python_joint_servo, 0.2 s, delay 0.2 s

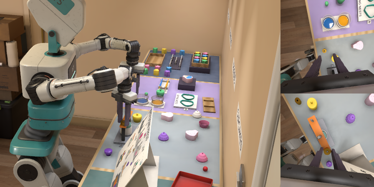R joints 111 19 -108 106 -74 74 34, 393 -43 119, 0 0 -100, 73 -68 0, 37. L joints 87 56 -76 112 92 -101 -43, 420 253 148, 0 0 -100, 99 -16 0, 50. Torso joints 350. Base. Camera 475 -1741 1049, 0 91 -42, 100 2 4
right.servo_j([1.931, 0.340, -1.891, 1.856, -1.288, 1.300, 0.601])
right.gripper.move(0.037)
left.servo_j([1.512, 0.973, -1.326, 1.961, 1.609, -1.765, -0.745])
left.gripper.move(0.050)
torso.move(0.350)
base.move(0.000, 0.000, 0.000)

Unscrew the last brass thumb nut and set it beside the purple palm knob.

right.servo_j([2.007, 0.314, -1.976, 1.857, -1.222, 1.223, 1.489])
left.servo_j([1.512, 0.974, -1.325, 1.961, 1.610, -1.765, -0.745])
